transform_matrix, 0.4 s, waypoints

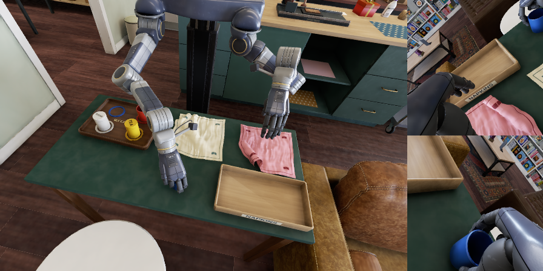R 666 68 39, 0 0 -100, 83 56 0, 48, tips 15 11 125, 24 74 126, 6 76 125, -10 40 66, -21 39 59. L 433 342 170, 0 0 -100, -100 0 0, 96, tips 15 12 123, 21 -106 124, 4 -106 125, -13 -107 122, -28 -104 102. Base. Camera 964 166 670, -64 -6 -77, -18 98 8
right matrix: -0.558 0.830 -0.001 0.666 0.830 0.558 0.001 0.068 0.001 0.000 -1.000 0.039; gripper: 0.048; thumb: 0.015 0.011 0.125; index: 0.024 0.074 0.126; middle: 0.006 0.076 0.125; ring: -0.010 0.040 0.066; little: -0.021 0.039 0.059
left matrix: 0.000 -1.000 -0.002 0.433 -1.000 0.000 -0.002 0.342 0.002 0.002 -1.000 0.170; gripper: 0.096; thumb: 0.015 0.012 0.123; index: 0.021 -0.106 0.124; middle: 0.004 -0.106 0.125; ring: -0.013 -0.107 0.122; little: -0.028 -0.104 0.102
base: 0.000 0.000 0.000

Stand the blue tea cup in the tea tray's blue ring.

right matrix: -0.558 0.830 -0.001 0.666 0.830 0.558 0.001 0.067 0.001 0.000 -1.000 0.073; gripper: 0.031; thumb: 0.017 0.036 0.121; index: 0.023 0.061 0.124; middle: 0.005 0.063 0.122; ring: -0.010 0.040 0.061; little: -0.020 0.040 0.055
